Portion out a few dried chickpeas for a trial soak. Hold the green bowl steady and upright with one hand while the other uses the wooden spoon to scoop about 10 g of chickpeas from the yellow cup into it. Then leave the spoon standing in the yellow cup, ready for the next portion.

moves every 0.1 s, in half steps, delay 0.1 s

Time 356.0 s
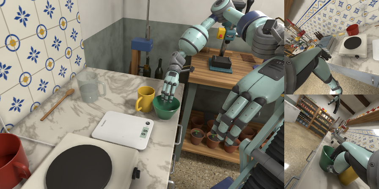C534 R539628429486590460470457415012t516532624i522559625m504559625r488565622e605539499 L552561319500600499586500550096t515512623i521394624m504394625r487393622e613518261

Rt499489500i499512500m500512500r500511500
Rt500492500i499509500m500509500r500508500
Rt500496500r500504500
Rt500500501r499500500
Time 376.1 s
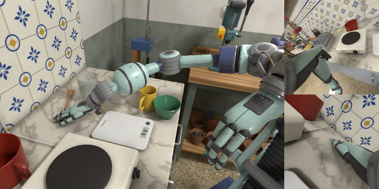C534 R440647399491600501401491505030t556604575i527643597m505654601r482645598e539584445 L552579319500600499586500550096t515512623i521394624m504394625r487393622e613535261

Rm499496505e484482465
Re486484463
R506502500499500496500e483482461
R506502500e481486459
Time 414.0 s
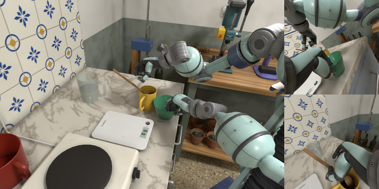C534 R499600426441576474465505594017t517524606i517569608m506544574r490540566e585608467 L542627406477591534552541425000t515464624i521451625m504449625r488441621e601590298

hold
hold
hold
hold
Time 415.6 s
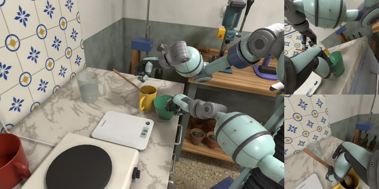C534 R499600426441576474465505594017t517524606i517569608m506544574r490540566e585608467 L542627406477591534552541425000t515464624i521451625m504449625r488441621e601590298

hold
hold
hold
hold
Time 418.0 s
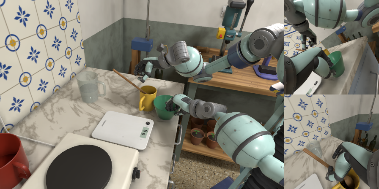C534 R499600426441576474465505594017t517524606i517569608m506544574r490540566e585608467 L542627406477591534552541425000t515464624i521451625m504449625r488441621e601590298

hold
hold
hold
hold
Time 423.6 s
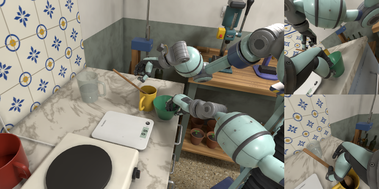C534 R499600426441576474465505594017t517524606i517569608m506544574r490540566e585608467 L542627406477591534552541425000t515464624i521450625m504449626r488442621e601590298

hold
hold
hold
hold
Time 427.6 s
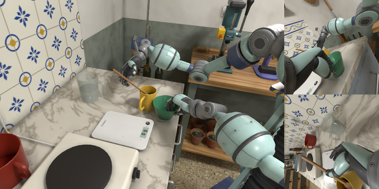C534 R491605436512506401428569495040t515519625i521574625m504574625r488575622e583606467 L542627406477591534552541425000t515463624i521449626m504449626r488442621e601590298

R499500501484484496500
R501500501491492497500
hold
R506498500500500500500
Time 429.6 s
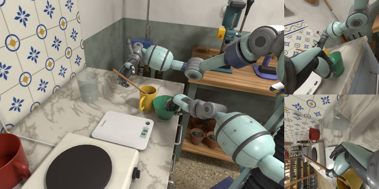C534 R490605437524494403432570479040t515519625i521574625m504574625r488575622e576603466 L542627406477591534552541425000t515463624i521449626m504449626r488442621e601590298

hold
hold
hold
Lt500491497i500505498
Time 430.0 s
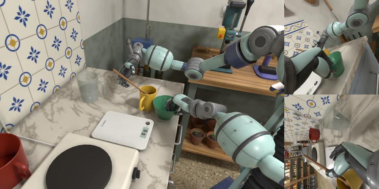C534 R490605437524494403432570479040t515519625i521574625m504574625r488575622e576603466 L542627406477591534552541425000t515463624i521449626m504449626r488442621e601590298

hold
hold
hold
hold
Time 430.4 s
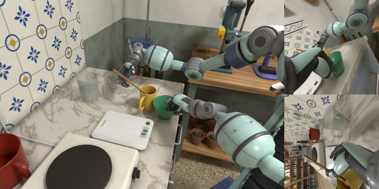C534 R490605437524494403432570479040t515519625i521574625m504574625r488575622e576603466 L542627406477591534552541425000t515463624i521449626m504449626r488442621e601590298

hold
hold
hold
hold
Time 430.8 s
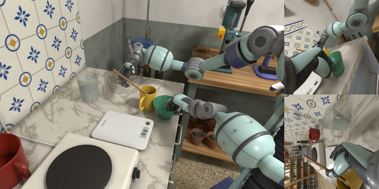C534 R490605437524494403432570479040t515519625i521574625m504574625r488575622e576603466 L542627406477591534552541425000t515463624i521449626m504449626r488442621e601590298

hold
hold
hold
hold
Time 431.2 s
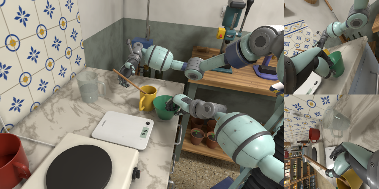C534 R490605437524494403432570479040t515519625i521574625m504574625r488575622e576603466 L542627406477591534552541425000t515463624i521449626m504449626r488441621e601590298

hold
hold
hold
hold
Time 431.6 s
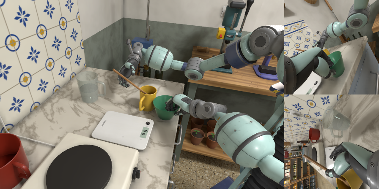C534 R490605437524494403432570479040t515519625i521574625m504574625r488575622e576603466 L542627406477591534552541425000t515463624i521449626m504449626r488441621e601590298

hold
hold
R505494483501500499500
R510492465500502497500
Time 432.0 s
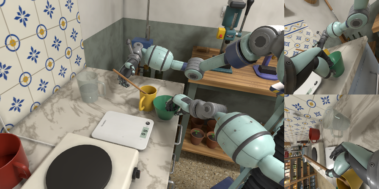C534 R490605437524494403432570479040t515519625i521574625m504574625r488575622e576603466 L542627406477591534552541425000t515463624i521449626m504449626r488441621e601590298

R511492463500502497500
R511494469
R510496470
R510498473
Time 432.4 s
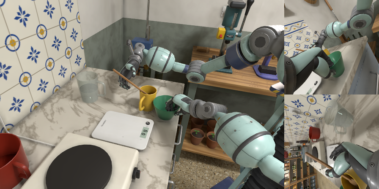C534 R492604429523494403433571480040t515519625i521574625m504574625r488575622e578606464 L542627406477591534552541425000t515463624i521449626m504449626r488441621e601590298

R507498484
hold
hold
Rt500502500i500499500m500499500r500498500
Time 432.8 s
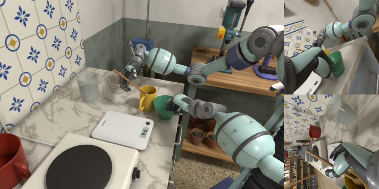C534 R492604425523494403433571480040t515519625i521574625m504574625r488575622e579608463 L542627406477591534552541425000t515463624i521449626m504449626r488441621e601590298

Rt500506500i500495500m500495500r500495500
Rr500495500
Rt500505500i500495500m500495500r500495500
Rt500505500i500495500m500495500r500495500
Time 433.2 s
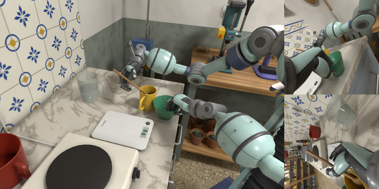C534 R492604426523494403433571480031t515524625i521570625m504570625r488570622e579608463 L542627406477591534552541425000t515463624i521449626m504449626r488441621e601590298

Rt500504500i500495500m500495500r500495500
Rt500505500i500495500m500495500r500495500
Rt500505500i500495500m500495500r500495500
Rt500505500i500495500m500495500r500495500
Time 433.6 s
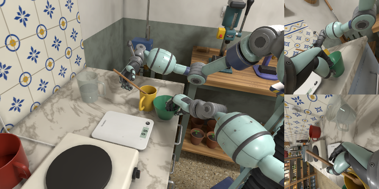C534 R492604426523494403433571480020t515529625i521564625m504564625r488564622e579608463 L542627406477591534552541425000t515463624i521449626m504449626r488441621e601590298

Rt500505500i500495500m500495500r500495500
Rt500505500i500495500m500495500r500495500
Rt500505500i500495500m500495500r500495500
Rt500506500i500495500m500495500r500495500
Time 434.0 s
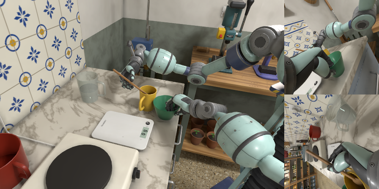C534 R492604426523494403433571480008t515535625i521558626m504558625r488558622e579608463 L542627406477591534552541425000t515463624i521449626m504449626r488441621e601590298

Rt500502499i500499500m500499500r500494500
Rt500508497i500497498m500499499r500498499
Rt501514495i499494497m500498498r500497499
Rt501518494i499493497m500497498r500496498
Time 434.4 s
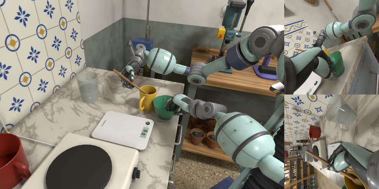C534 R492604426523494403433571480005t515535625i521556626m504556626r487554623e579608463 L542627406477591534552541425000t515463624i521449626m504449626r488441621e601590298

Rt501516494r500497498
Rr501496498
hold
Rr501497499
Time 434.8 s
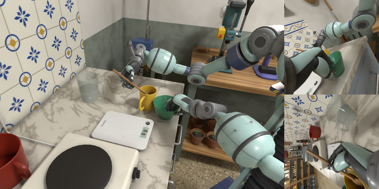C534 R492604426523494403433571480003t515537624i521556625m504556625r487555622e579608463 L542627406477591534552541425000t515463624i521449626m504449626r488441621e601590298

hold
hold
hold
hold
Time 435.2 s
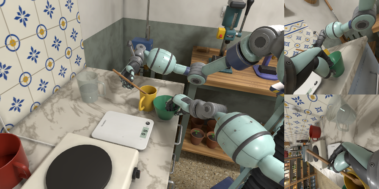C534 R492604426523494403433571480003t515537624i521556625m504556625r488555622e579608463 L542627406477591534552541425000t515463624i521449626m504449626r488441621e601590298

hold
R503488506499508504500
R504478513497516509500
R506470517497522511500
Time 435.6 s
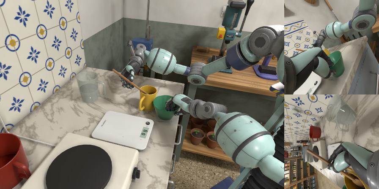C534 R492603426520494402431570481003t515538624i521556625m504556625r488555622e580609463 L542627406477591534552541425000t515463624i521449626m504449626r488441621e601590298

R506464520499526513500 Li499506498m501504498
R509466523499530513500 Lt500492497i499505498m501503498
R512468523499530510500
R512468523499530507500
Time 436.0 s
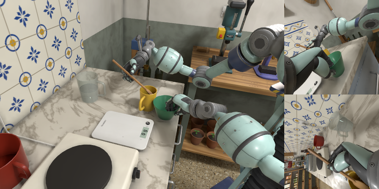C534 R492596430501494400423564495003t516538624i521556625m504556625r488554622e588613462 L542627406477591534552541425000t515463624i521450626m504449625r488441621e601590298

R513468521500532506500 Lm500503499
R516472521499532504500
R516472521499532504500
R517474520499532504500
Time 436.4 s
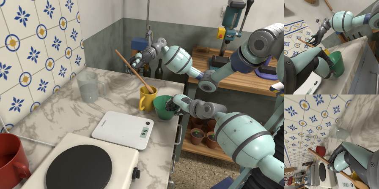C534 R494590435477494403421560515003t516538624i521556625m504556625r488554622e597617460 L542627406477591534552541425000t515463624i521450625m504449625r488441621e601590298

R519474518500532503500
R519474518500532500500
R519476518499530501500
R517480514499526501500
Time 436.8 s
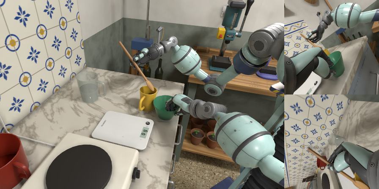C534 R496584439454494411426559534003t516538624i521556625m504556625r488554622e604621458 L542627406477591534552541425000t515463624i521450625m504449625r488441621e601590298

R514484511499520501500t500514495i500491497r500497498
R507490507499512499500
R504496504
hold
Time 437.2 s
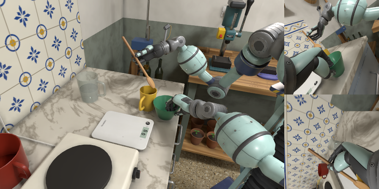C534 R498581442441493420433559545003t516538624i521556625m504555625r488554621e607623455 L542627406477591534552541425000t515463624i521450625m504449625r488441621e601590298

hold
R504494501503500508500r500499499
R507490501507502518500
R510500501513504524500
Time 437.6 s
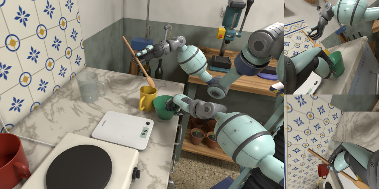C534 R498580442441493420431557545003t516538624i521556625m504556625r487554621e607623455 L542627406477591534552541425000t515463624i521450625m504449625r488441621e601590298

R511518500517502528500
R514540497517500528500
R513556496514500525500
R513560496510500518500
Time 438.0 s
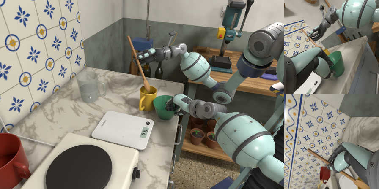C534 R500584441441490419423537552003t516538624i521556625m504556625r487554621e615627448 L542627406477591534552541425000t515463624i521450625m504449625r488441621e601590298

R510558496506500511500e525504488
R508550497e523496511
R507540501500500500500e509496508
R504534501496500493500
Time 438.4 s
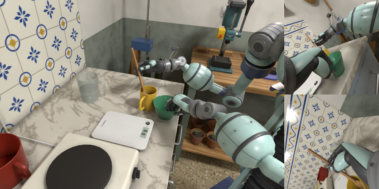C534 R502596440442489419420526553003t516538624i521556625m504556625r487554621e624628445 L542627406477591534552541425000t515463624i521450625m504449626r488441621e601590298

R501528501491500486500
R500522500488500477500
R501516501483500472500
R503508503481500470500t499514496r501500500
